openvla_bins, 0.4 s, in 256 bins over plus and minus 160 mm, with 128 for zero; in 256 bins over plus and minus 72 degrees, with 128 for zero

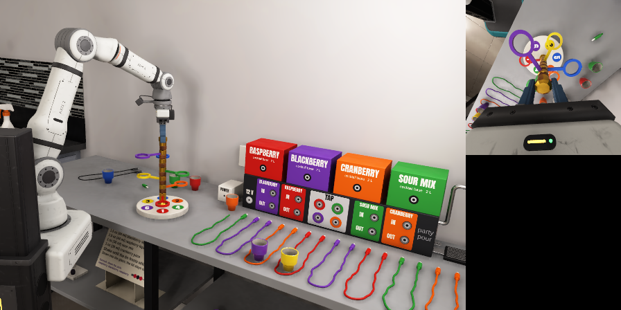R -275 -65 1583, -4 96 26, -19 -26 95, 33. Base. Camera 1518, 5 -97 -26

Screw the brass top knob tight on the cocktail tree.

128 128 127 128 128 128 125 128 128 128
